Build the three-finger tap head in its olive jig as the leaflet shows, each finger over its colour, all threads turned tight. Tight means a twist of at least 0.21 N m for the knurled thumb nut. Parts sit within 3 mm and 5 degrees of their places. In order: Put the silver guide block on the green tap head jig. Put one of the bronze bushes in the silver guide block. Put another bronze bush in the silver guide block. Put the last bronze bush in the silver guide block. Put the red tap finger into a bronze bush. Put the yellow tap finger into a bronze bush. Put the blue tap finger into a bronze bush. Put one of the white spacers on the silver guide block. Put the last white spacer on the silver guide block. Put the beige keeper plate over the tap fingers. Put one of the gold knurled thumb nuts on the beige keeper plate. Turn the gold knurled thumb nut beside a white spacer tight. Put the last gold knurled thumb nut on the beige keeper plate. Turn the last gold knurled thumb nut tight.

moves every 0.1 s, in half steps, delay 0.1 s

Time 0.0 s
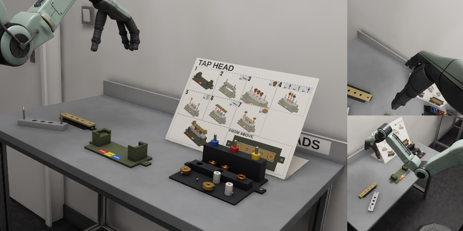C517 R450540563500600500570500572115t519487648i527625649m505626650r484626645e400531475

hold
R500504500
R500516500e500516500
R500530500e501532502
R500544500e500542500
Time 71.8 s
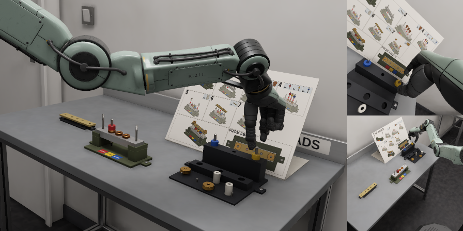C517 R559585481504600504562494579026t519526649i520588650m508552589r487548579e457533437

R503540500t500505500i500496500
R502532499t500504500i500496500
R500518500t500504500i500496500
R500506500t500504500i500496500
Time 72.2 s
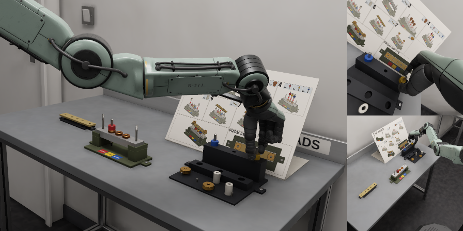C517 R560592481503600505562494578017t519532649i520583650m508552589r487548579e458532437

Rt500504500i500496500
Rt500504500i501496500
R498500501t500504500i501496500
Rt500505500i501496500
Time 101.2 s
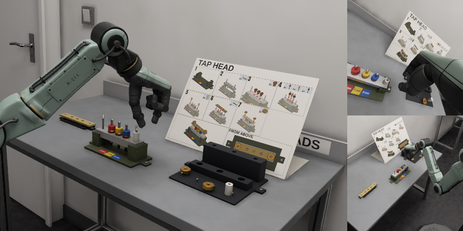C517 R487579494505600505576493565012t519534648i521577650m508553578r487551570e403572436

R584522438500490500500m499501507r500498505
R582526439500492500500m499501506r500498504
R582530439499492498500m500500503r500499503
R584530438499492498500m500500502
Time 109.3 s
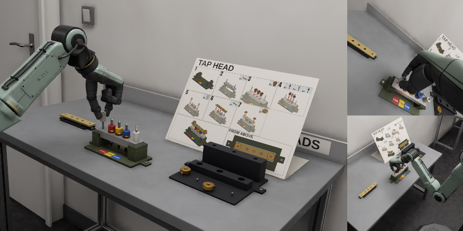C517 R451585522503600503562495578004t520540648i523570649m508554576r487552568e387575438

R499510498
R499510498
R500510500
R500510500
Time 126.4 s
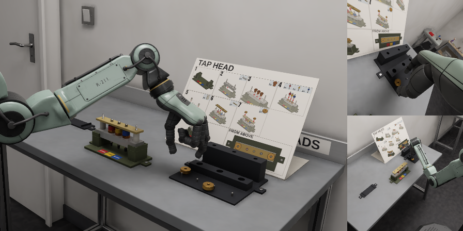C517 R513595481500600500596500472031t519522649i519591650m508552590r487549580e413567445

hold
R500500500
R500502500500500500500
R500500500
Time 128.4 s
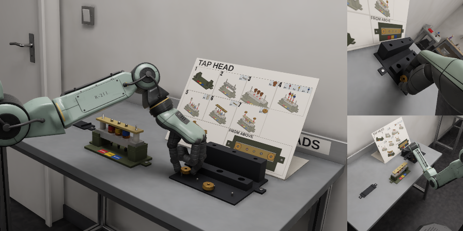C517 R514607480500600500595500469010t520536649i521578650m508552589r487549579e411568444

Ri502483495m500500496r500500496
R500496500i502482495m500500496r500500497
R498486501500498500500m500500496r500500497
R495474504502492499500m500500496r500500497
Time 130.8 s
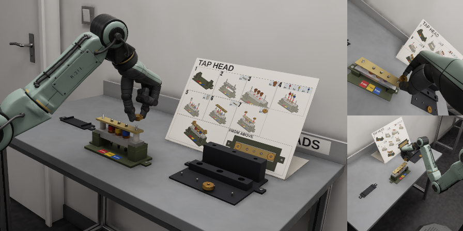C517 R479577500500600501565500576010t519537648i521577650m508554576r486551568e403572439

R498508501
hold
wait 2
R500502500
R500506500
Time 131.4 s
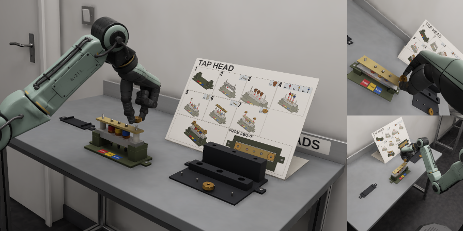C517 R478579500500600500562500578010t519537648i521577650m508554576r486551568e403572439

R500508500500498500500
R500510500
R500510500
R500510500
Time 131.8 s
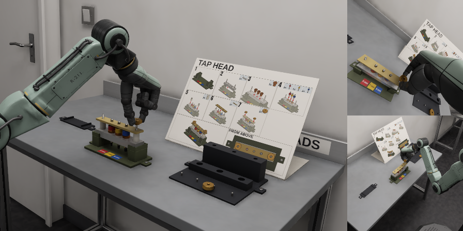C517 R478581500500600500561500579010t519537648i521577650m508554576r486551568e402572439

R498510501
R500510500
R500508500
hold
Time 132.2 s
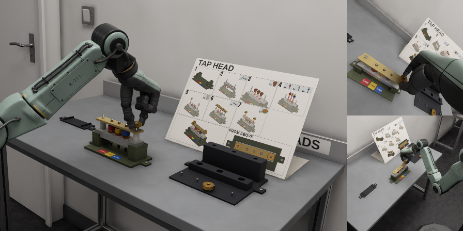C517 R478583500500600500561500579010t519537648i521577650m508554576r486551568e401573438

hold
Rt501507498i501493498m500500501r500500501
Rt500499500i500501500m500500502r500499502
Rt500496500i501505500m500500503r500499503
Rt496497500i505503500m500500503
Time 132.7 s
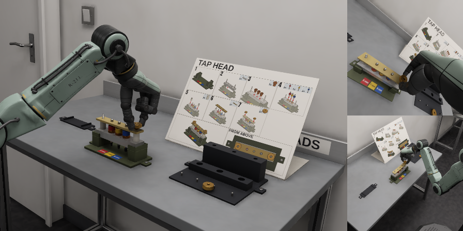C517 R478584500500600501561500579012t519535649i521579650m508554577r486551569e400573438

Rt489501500i511500500m500500503r500500502
Rt484506500i514494500r500500502
Rt486509500i513492500m500500502r500500502
Rt494509500i506492500m500500502
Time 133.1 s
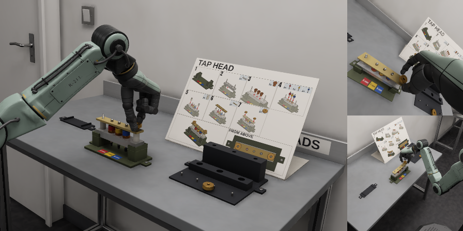C517 R478584500500600501561500579012t508535649i532579650m508554581r486550572e401573438

Rt502509500i499492499r500500501
Rt507509499i494490498r500500501
Rt509506499i495493498m500500501
Rr500500501
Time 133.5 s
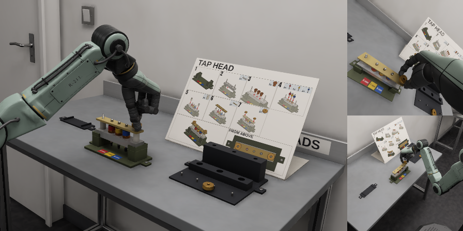C517 R478584500500600501561500579000t503544649i536570650m508554583r486550573e401573438

Rt509504500i496495498
Rt509504499i494496498m500500501
Rt510504499i493496498
Rt511505498i493495497
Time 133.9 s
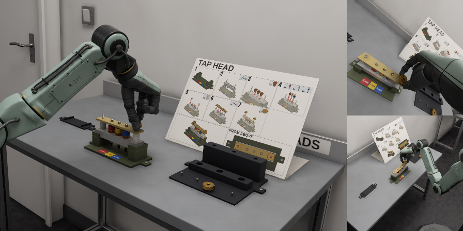C517 R478584500500600501561500579004t507541649i532573650m508554584r486550574e401573438

Rt512506498i494494497r500499501
Rt511507498i494493498
Rt510509498i495493498
Rt505500500i496501500
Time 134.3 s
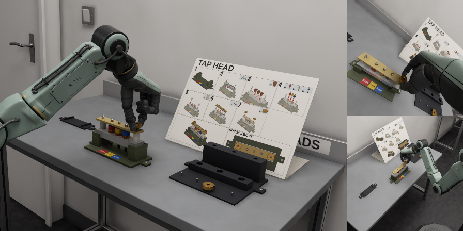C517 R478584500500600501561500579010t514537649i524577650m508554584r486549575e400573438

Rt503498499i499502499
Rt502496499i500504499
Rt498498500i502503500
Rt492500500i508501500
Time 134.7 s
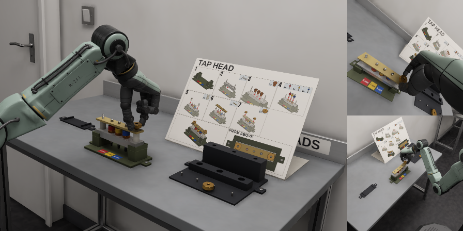C517 R478584500500600501561500579014t519534648i521580650m508554584r486549575e400573438

Rt486505500i513496500
Rt485509500i514492500
Rt490509500i509492500
Rt499509499i502492499
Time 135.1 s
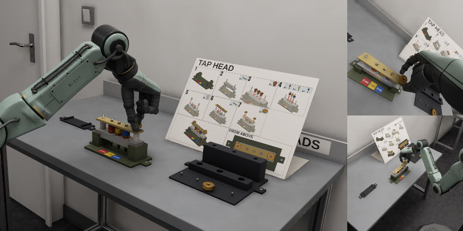C517 R478584500500600501561500579007t502538649i537576650m508554584r486549575e401573438

Rt506509499i496491498
Rt508509499i494491498
Rt508505500i495494499
Rt509504500i496495499
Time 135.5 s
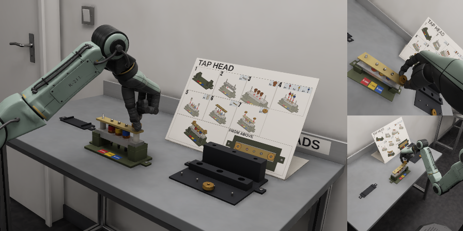C517 R478584500500600501561500579000t503544648i535570650m508554584r486549575e401573438

Rt509504499i495495498
Rt510504499i494495498
Rt511505498i494495497
Rt512506498i494495497
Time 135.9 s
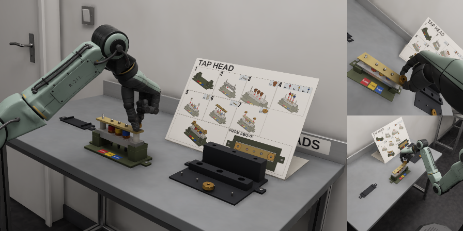C517 R478584500500600501561500579005t507540649i530574651m508554584r486549575e401573438

Rt512507498i494494498
Rt511508498i494493498
hold
Rt504499500i498501500
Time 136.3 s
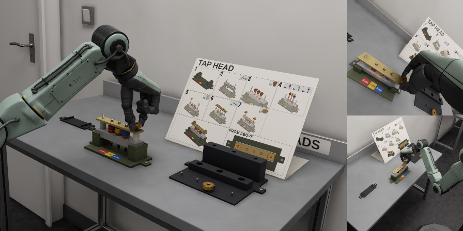C517 R478584500500600501561500579010t515536649i523577650m508554584r486549575e401573438

Rt502497500i500504500
Rt500497499
Rt495499499i505502499
Rt488502500i511498500
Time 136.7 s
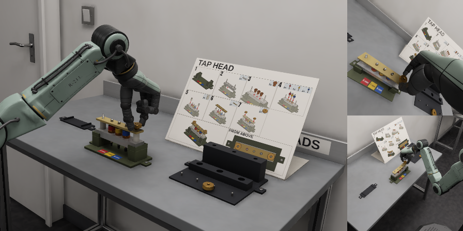C517 R478584500500600501561500579015t519533649i521580650m508554584r486549575e401573438

Rt485507500i515494500
Rt487509500i512492500
Rt495509499i505492499
Rt503509500i498491499
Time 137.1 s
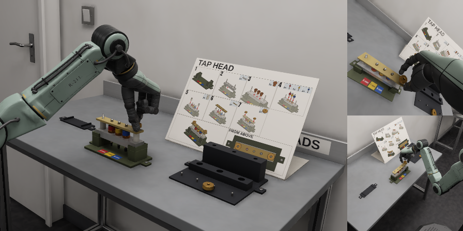C517 R478584500500600501561500579005t501540649i538574650m508554584r486549575e401573438

Rt508509499i494491498
Rt509506500i495494499
hold
Rt509505499i496495498
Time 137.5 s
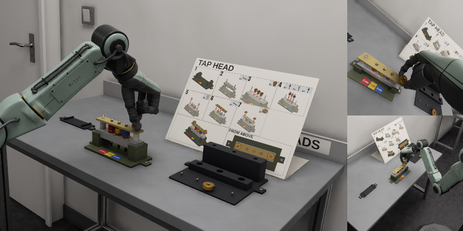C517 R478584500500600501561500579000t504543649i535571650m508554584r486549575e401573438

Rt510504499i495495498
Rt511504498i493496497
Rt512505498i493495497
Rt512506498i493495497
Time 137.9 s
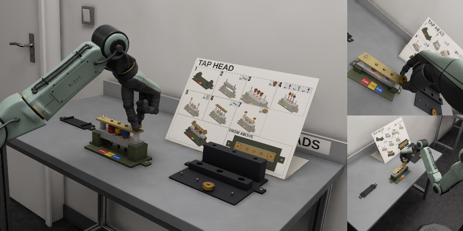C517 R478584500500600501561500579005t508540649i531574650m508554584r486549575e401573438

Rt511508498i494493498
Rt509509498i495492498
Rt504500500i496501500
Rt503498500i499503500
